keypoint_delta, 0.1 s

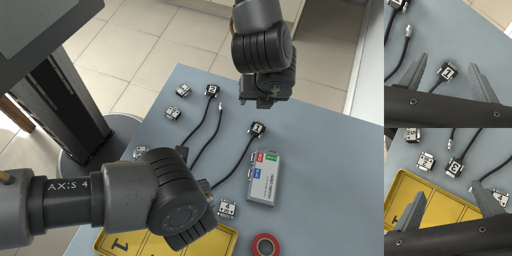R -49 604 185, -12 89 44, 96 0 26, 70. L 148 626 430, 1 96 30, 100 0 -5, 62. Camera 725, -3 87 49, 100 3 0

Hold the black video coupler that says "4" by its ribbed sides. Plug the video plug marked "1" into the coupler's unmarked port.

R536545476535479561525478514 L490540467533491486537492545
